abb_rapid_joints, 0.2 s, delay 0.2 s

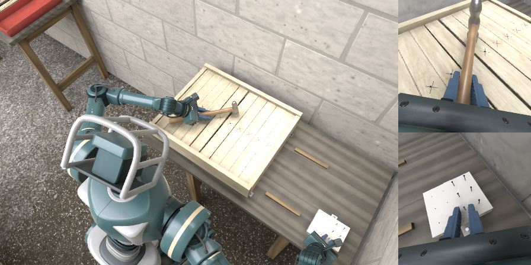R joints 88 109 -117 104 -125 19 35, 377 -602 42, 70 -19 -69, -26 -97 0, 16. L joints 75 45 -82 116 -131 51 29, 521 62 148, 59 -48 -65, -72 -68 -15, 21. Torso joints 259. Base. Camera -81 -406 1287, 38 34 -86, 60 -80 -5
T_ROB_R: MoveAbsJ [88.4,108.5,-116.9,103.8,-124.8,18.6,35.1], vmax, fine, tool0;
T_ROB_R: g_MoveTo 15.6;
T_ROB_L: MoveAbsJ [75.0,45.4,-82.2,115.8,-130.7,50.5,29.5], vmax, fine, tool0;
T_ROB_L: g_MoveTo 20.8;
Set_torso [258.8];
Set_base [0.0,0.0,0.0];

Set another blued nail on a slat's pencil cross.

T_ROB_R: MoveAbsJ [88.8,108.4,-117.5,103.7,-125.6,18.4,35.8], vmax, fine, tool0;
T_ROB_R: g_MoveTo 12.6;
T_ROB_L: MoveAbsJ [74.9,45.4,-82.2,115.6,-130.5,50.2,29.2], vmax, fine, tool0;
T_ROB_L: g_MoveTo 0.0;
